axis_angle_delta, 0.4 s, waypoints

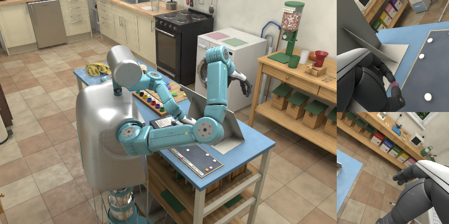R 489 -231 487, 0 0 -100, 100 0 0, 96, tips 15 -12 123, 21 106 124, 4 106 125. L 430 40 95, 1 -1 -100, -98 21 -1, 4, tips 18 -33 107, 19 -59 109, 6 -44 64. Base. Camera -134 -1122 1090, 29 79 -55, 94 -35 0

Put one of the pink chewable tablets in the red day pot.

left position: -2.6 15.6 1.4; rotation: 0.04 0.27 0.96 1.5; gripper: 0.0; thumb: 0.0 -0.3 -0.2; index: 0.1 0.4 -0.2; middle: 0.0 0.0 0.0
